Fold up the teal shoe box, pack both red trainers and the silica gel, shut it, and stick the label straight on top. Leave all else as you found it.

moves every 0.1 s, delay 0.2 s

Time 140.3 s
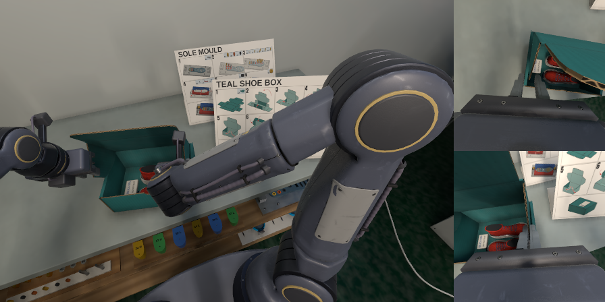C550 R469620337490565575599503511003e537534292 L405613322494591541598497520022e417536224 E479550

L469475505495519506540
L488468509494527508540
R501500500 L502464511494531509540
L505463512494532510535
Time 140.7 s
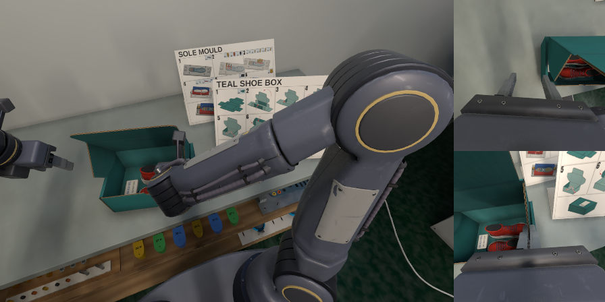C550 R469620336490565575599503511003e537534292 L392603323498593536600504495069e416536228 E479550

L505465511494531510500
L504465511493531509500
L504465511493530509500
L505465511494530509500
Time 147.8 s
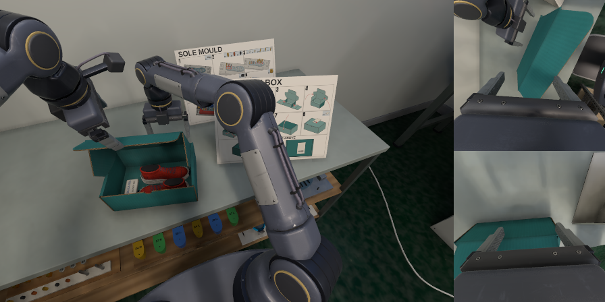C550 R449634371502599490599500514110e507562327 L432582334495593537547535419104e419534235 E479550

L501512493504501501500
L502520490505501501500
R501499499 L502524489
L501526490502500501500
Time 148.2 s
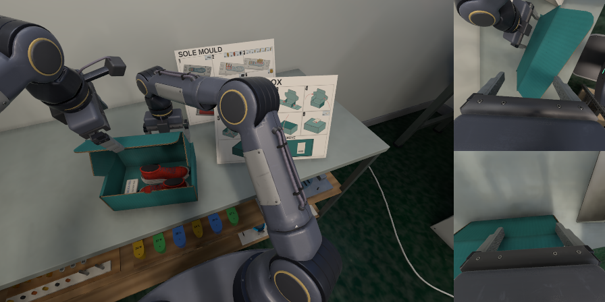C550 R449636367501600491599500514110e508560326 L432585332495592540546538420104e419535231 E479550

L501528492
L501529494
L501528496
L500528498
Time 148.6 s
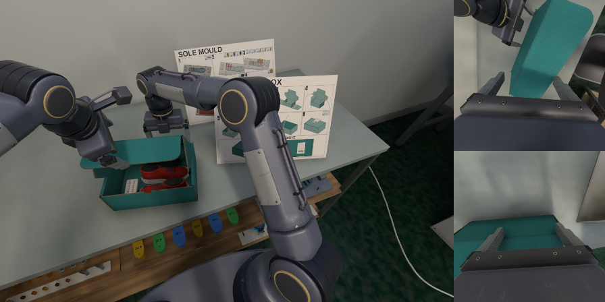C550 R449636367501600491599500514110e509560326 L433596328494591542546539421104e418535228 E479550

L500529500
L500528502
L499527505
L499526507
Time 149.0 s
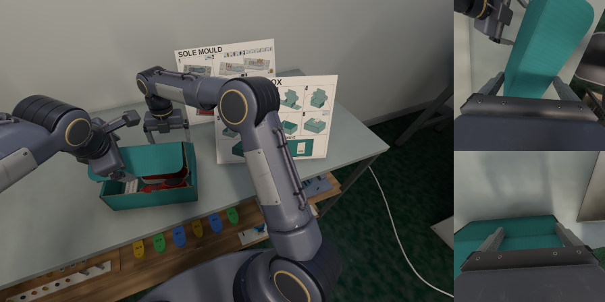C550 R449636367501600491599500514110e509560326 L433609328494591542546539421104e418535230 E479550

L499526510
L499524510
L499524507499500500500
L500520504497500500500
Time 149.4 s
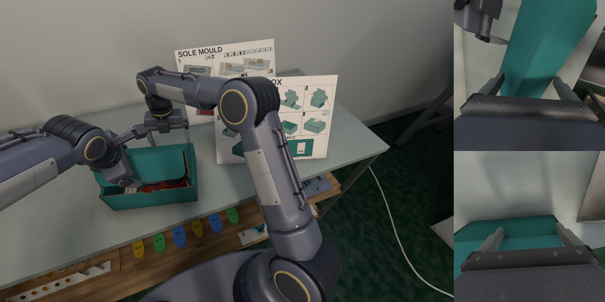C550 R449636367501600491599500514110e509560326 L432619331494591542546539420104e419535238 E479550

L501516501492500499496
L501512499488500498500
L501511495486499496500
L502512492484498495500
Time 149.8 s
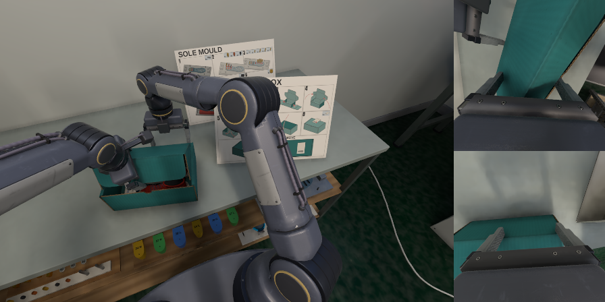C550 R449636367501600491599500514110e508560326 L432625334493592538544537418110e419535244 E479550

L502513490483498495500
L502512490484498495500
hold
L501503497494499497500
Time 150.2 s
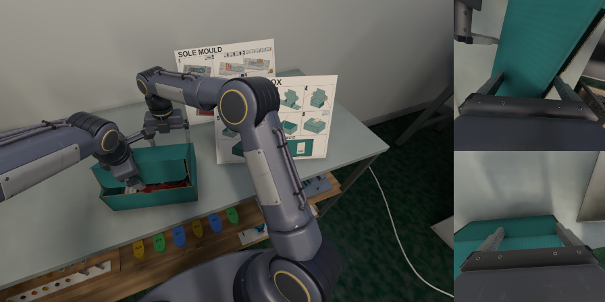C550 R449636367501600491599500514110e509560326 L432627332494597525545525414104e419537249 E479550

hold
hold
L501504497494499498500
L501505496490499497500
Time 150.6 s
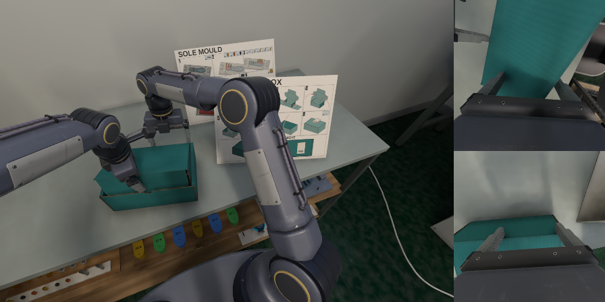C550 R449636367501600491599500514110e509560326 L432628332496598520546519413104e419537251 E479550

L501506496488499497500
L501506496488499497500
L501506497488500497500
L501505497488500498500
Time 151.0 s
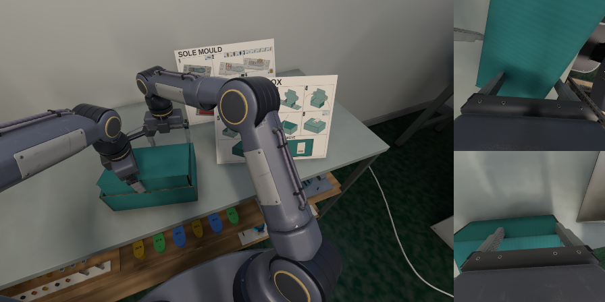C550 R449636367501600491599500514110e509560325 L432629330498600507547507412102e419539256 E479550

L501504498488500498500
R501497499 L501504498488500498500
R501485499 L501505499489500498500
R501471499 L501504499490500498500
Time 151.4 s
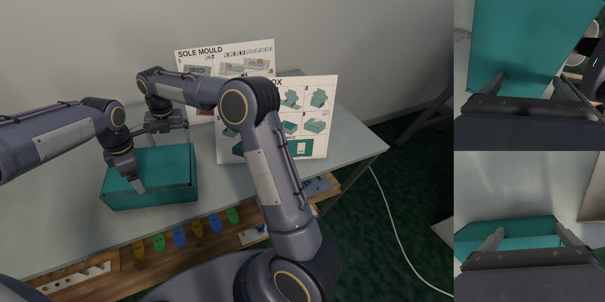C550 R449636367501600491599500514110e509559325 L432631330500600493547494412103e419542264 E479550

R503459499500499500500 L501502498493499498500
R509453499501497501460 L501501498496500499503
R526458500503490502460 L501490498498500499503
R544467502506484503460 L499476498498500499460
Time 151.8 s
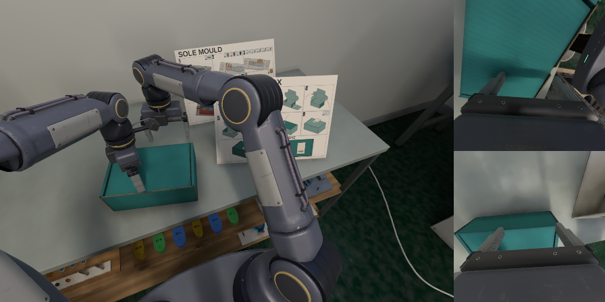C550 R450623367501600491599500515110e511556323 L432631330502599483547484413102e419544269 E479550

R556474503508480503500 L489466499500502497460
R561478503509478503500 L476467499501504495460
R561481504509477502460 L457480500502506491460
R562481506509477501460 L443491501503509489460
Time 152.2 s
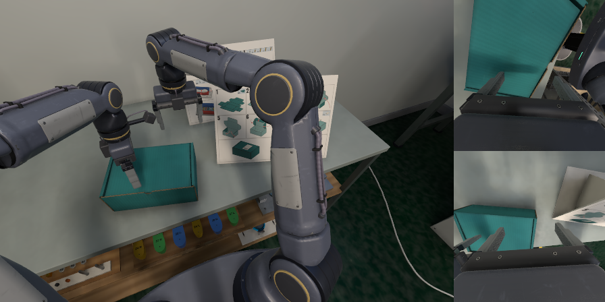C551 R468610368498600500592502538094e531544314 L429622330504598482545482412105e417542264 E479550

R560481506509477500474 L436498501504510488460
R561481507510476500500 L435498501505510488460
R561481509510476500500 L438498500504509488460
R561481511511477499500 L441498500504509488460
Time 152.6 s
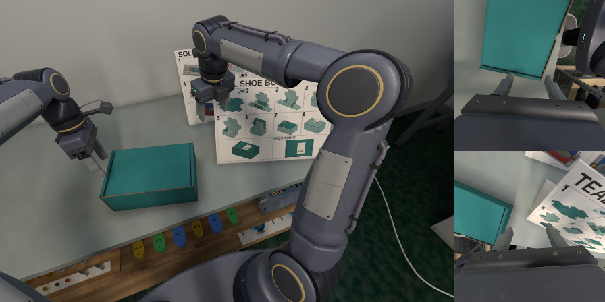C550 R494602371494599512575497566065e550539302 L405618331518597485531480407058e406547263 E479550

R560482512511477497500 L452499500503508491463
R561482514512477496500 L464499500503506493500
R560482515512477496500 L482499500
R559482517512477496500
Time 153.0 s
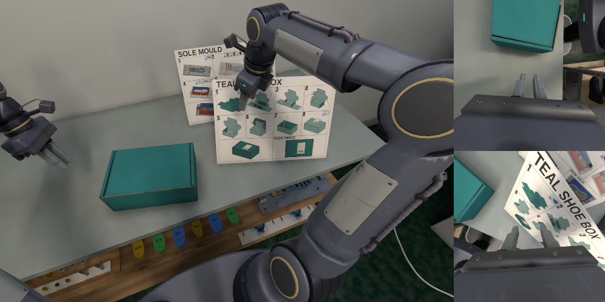C550 R519595376489596525548483586046e561537290 L383617331531594488517482403001e396556267 E479550

R560482519512477495500 L501499499
R560482520513477494500
R559483521513477493500
R557483522513478492500
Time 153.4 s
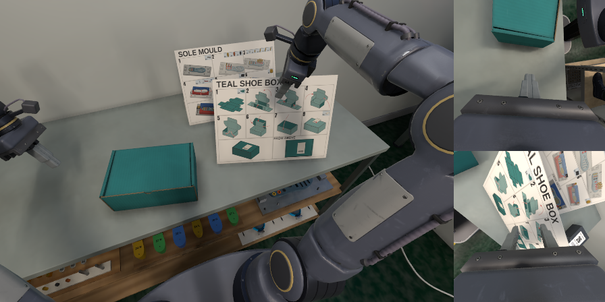C550 R547587386484591538513464592046e564536285 L380617331533594488515482403000e395557268 E479550

R557484524514479492500
R553485522513480492500
R545487518511484492500
R530491512508489494500
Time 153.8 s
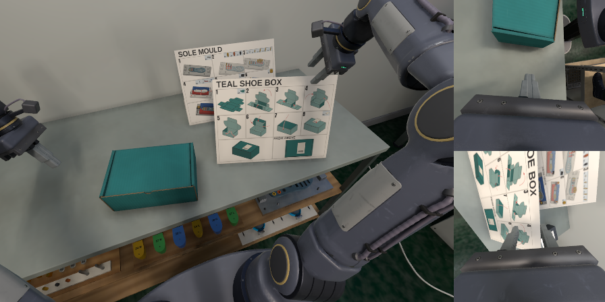C550 R568581394480585548485449585046e565538290 L380617331533594488515482403000e396557268 E479550

R516495506505494497500
R505498501
hold
hold
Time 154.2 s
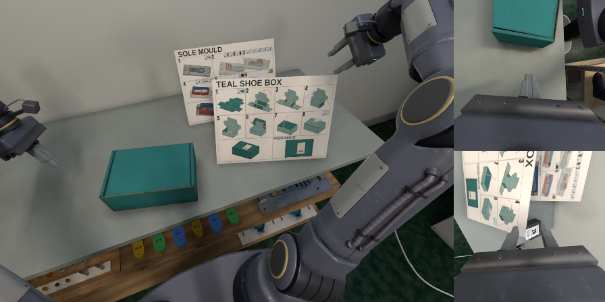C551 R579578399479582553470443576046e566540294 L380617331533594488515482403000e395556268 E479550

hold
hold
hold
L499499499
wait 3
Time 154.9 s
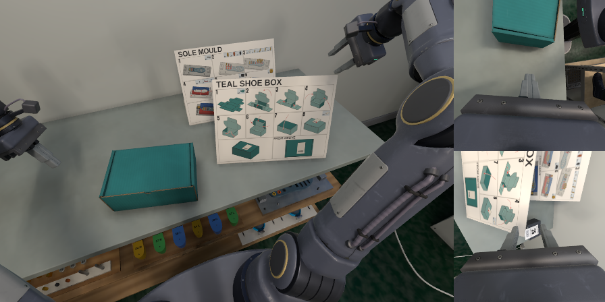C550 R579578399479582553470443576046e566540294 L379617331533594488515482403000e395557268 E479550

B500497500
B501486499
B502471499
B504456499
B504445499
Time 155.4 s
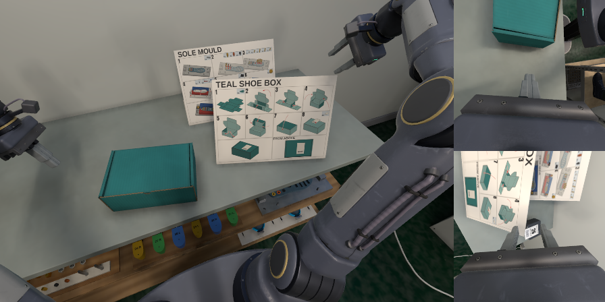C550 R579577399479582554470443576046e570540295 L380618331533594488515482403000e399557270 E479550

B504441498
B504440499
B504447499
B504455499
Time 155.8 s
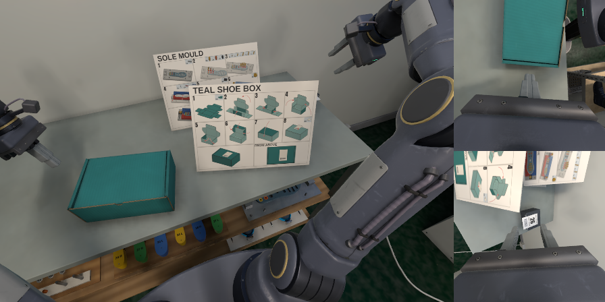C551 R578578399479582553470443576046e565540294 L379617331533594488515482403000e395557268 E479550

B503469499
B501484499
hold
hold
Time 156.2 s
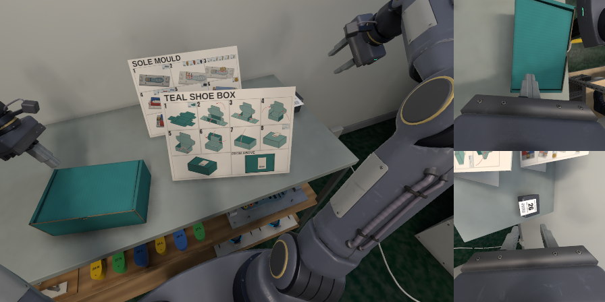C551 R578578399479582553470443576046e565540293 L379617330533594488515482403000e394557267 E479550

hold
hold
hold
hold
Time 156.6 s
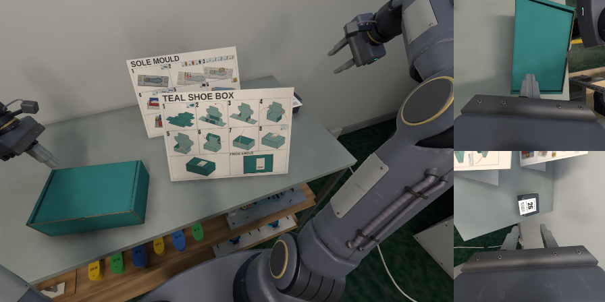C550 R579578399479582553470443576046e566540294 L380617331533594488515482403000e396557268 E479550

hold
R498511506
R495526514
R492541522
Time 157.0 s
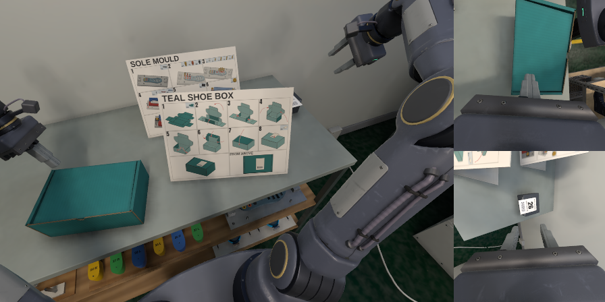C550 R578579400479582554470442576046e566540295 L380617331533594488515482403000e395557268 E479550

R491550527
R491554530
R490554530
R489555530
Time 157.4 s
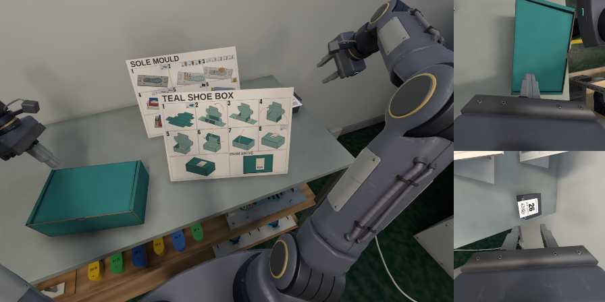C551 R575596409479582553470443576046e567544304 L379617331533594488515482403000e395557268 E479550

R490552529
R493541523
R495529516501499500500
R497514507
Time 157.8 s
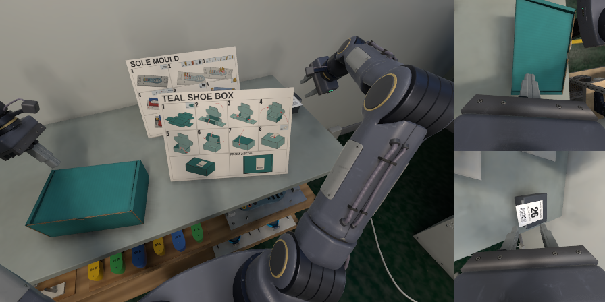C551 R571619422479582553470443577046e568553317 L380617331533594488515482403000e395557268 E479550

hold
R500499499
R500498499
R500501499
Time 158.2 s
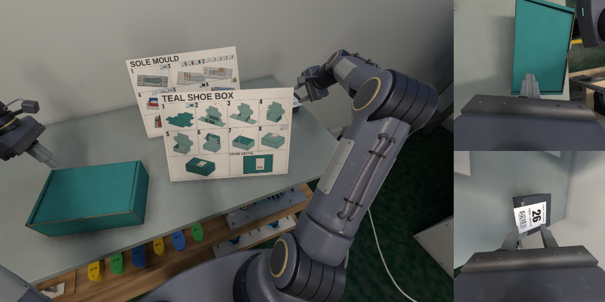C551 R570625425478582554470442576046e568555320 L380617331533594488515482403000e395556268 E479550

R499510501
R498520502
R498525503
R499523502
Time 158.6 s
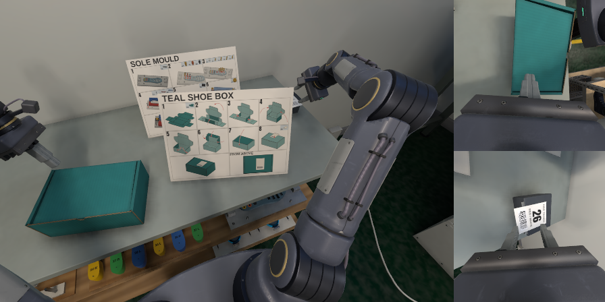C551 R570629426478582553470442576046e569557321 L380617331533594488515482403000e395557268 E479550

R499518502
R499514503
R498509505
R497505507
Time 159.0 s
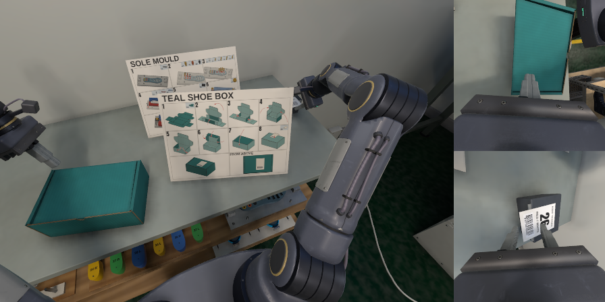C551 R569637427478582553470442576046e569560324 L380617331533594488515482403000e395557268 E479550

R497496505
R498489502
R499486500
R499487501500500500460
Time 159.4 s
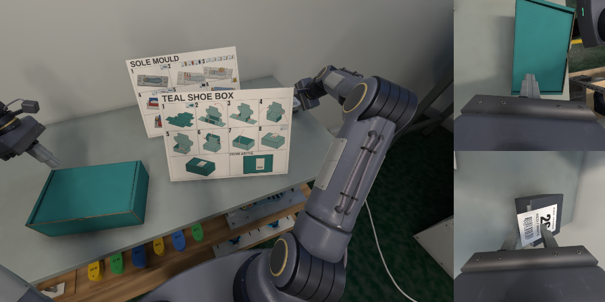C551 R568637430478582553470442576046e569561326 L380617331533594488515482403000e395556267 E479550

R500492500500500500460
R501498497500500500460
hold
R500499498500500500460
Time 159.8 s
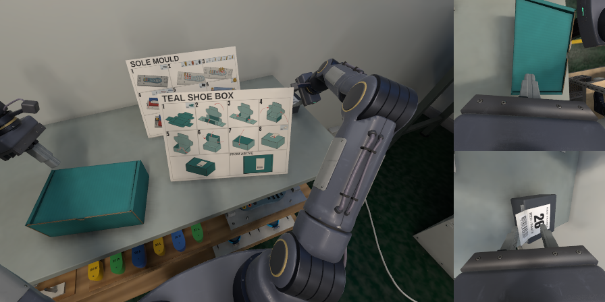C551 R568634430478582553469442576046e568561325 L380617331533594488515482403000e395557268 E479550

R500499499500500500472
hold
hold
hold
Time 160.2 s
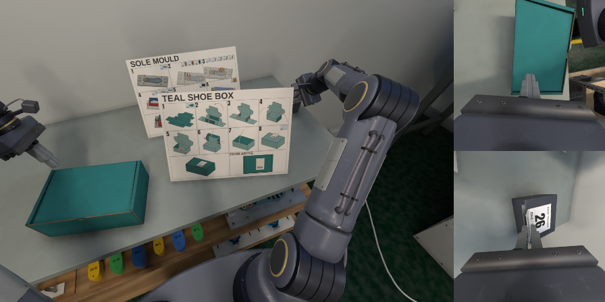C551 R568634430478582553470442576000e568561325 L380617331533594488515482403000e395557268 E479550

hold
R499492501
R499483503
R498477505
R498477505
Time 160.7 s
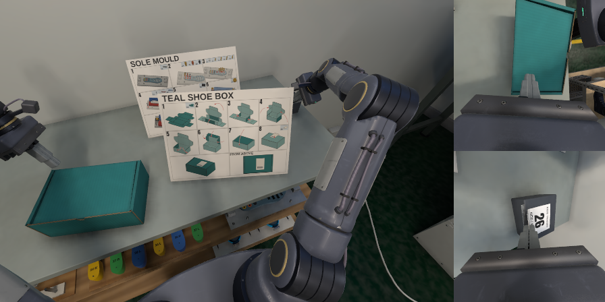C551 R568631431478582553470443576000e568560325 L380617331533594488515482403000e395557268 E479550

R497472505
R497465504
R495458503
R492454498500501500500
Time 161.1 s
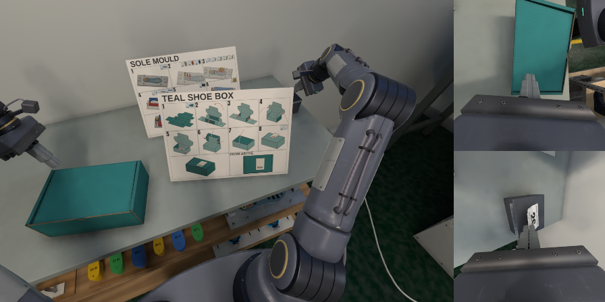C551 R567618433478582553470443576000e566559325 L380617331533594488515482403000e395557268 E479550

R484453484501502500500
R476457469501503500500
R469457458502504500500
R465460454501505500500
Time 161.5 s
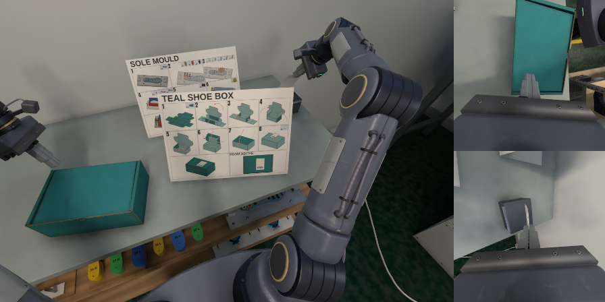C551 R561602427480581555472442576000e562551317 L380617331533594488515482403000e395556267 E479550

R465463455501504500500
R462464456501504500500
R460465456501504501500
R458467457501504501500
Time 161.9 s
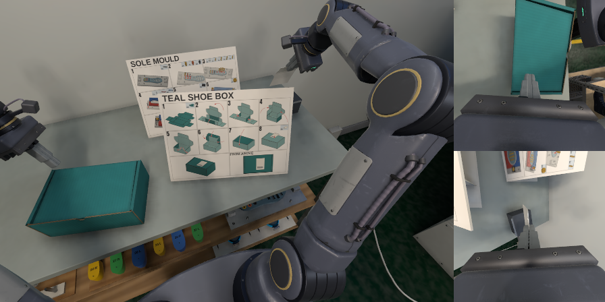C551 R544584407484580558477440577000e560539297 L380617331533594488515482403000e396557268 E479550

R457468458501503500500
R454469457501503500500
R454472458501503501500
R452475458501503501500
